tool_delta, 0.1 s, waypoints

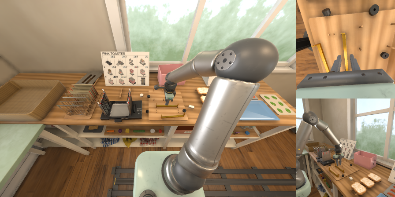R 139 589 457, 0 100 0, 0 0 100, 28. Base. Camera 1481, 0 77 64, 100 0 0

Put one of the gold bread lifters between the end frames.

R500500530500499500500 B500500500
